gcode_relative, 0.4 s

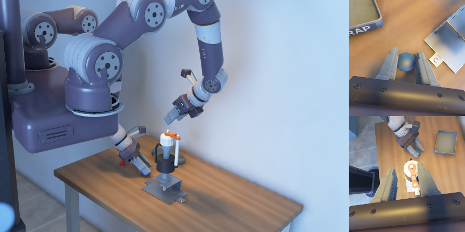R 430 -21 303, -12 66 -74, 98 17 0, 40. L 449 147 27, 52 -43 -74, -63 -77 1, 34. Base. Camera -337 -982 803, 58 72 -37, 79 -60 6

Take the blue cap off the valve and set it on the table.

T1 G91 G1 X0.0 Y-0.4 Z0.3
T2 G91 G1 X0.3 Y-0.3 Z-7.8 A0.0 B0.0 C0.0 S0.0
